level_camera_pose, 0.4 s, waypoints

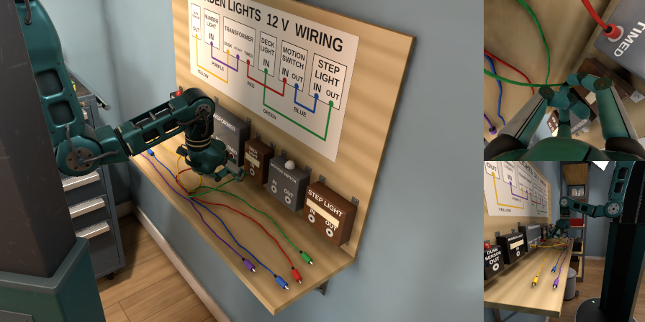R 1 625 856, 58 76 27, 69 -64 33, 21, tips 0 29 104, 12 7 150, -11 7 149. Base. Camera 690, 2 56 83, 100 -3 0
R500656464558576527569436533021t500500500i500500500m500500500 B500500500

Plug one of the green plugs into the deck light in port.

R501656464558577527569436533006i486492491m513492491
